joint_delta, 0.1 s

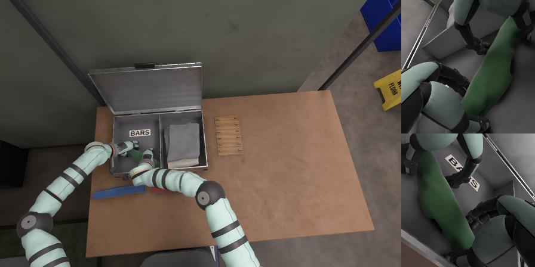R joints 105 7 -105 64 86 -71 118, 567 105 869, 0 -1 -100, 100 -8 1, 45, tips 12 10 104, 18 68 105, 3 67 105. L joints 77 55 -79 74 118 -46 -16, 613 189 869, 0 0 -100, -60 80 0, 45, tips 13 -11 105, 18 -68 105, 3 -68 105. Torso joints 235. Base. Camera 304 -98 1891, 34 -3 -94, -8 -100 0

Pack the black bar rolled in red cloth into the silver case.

R504503503503504496499500t500500500i500501500m500500500 L504503501503502496504501t500500500i500500500m500500500 B500500500
